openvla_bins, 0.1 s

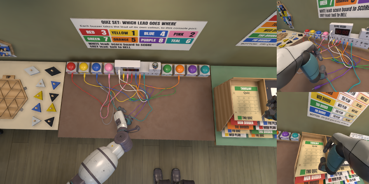R 687 92 901, -21 21 96, 42 -86 28, 10, tips 24 37 133, 26 80 135, 9 54 92. L -73 145 1111, 31 -10 94, 68 72 -15, 10, tips 24 -37 133, 26 -79 135, 9 -54 93. Base. Camera 1236, 1 -22 -98

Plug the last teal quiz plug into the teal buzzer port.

128 128 128 128 128 128 21 128 128 128 128 128 128 128 128 128 126 129 129 128 125 114 21 128 128 128 128 128 128 128 128 128 128 128 128
